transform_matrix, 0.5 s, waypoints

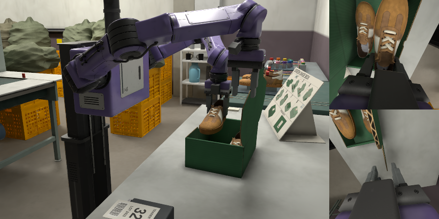R 592 -192 308, 0 0 -100, 100 -7 0, 41. L 465 55 167, 1 0 -100, -100 6 -1, 54. Base. Camera 700 -1085 508, -36 89 -28, 93 37 -1
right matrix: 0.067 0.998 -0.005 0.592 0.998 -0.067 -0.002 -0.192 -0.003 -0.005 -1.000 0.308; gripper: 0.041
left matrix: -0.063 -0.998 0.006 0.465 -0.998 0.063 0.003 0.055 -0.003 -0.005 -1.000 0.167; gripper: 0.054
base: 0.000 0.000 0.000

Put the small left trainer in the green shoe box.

right matrix: 0.067 0.998 -0.005 0.592 0.998 -0.067 -0.003 -0.191 -0.003 -0.005 -1.000 0.308
left matrix: -0.063 -0.998 0.006 0.466 -0.998 0.063 0.001 0.056 -0.001 -0.005 -1.000 0.063; gripper: 0.047
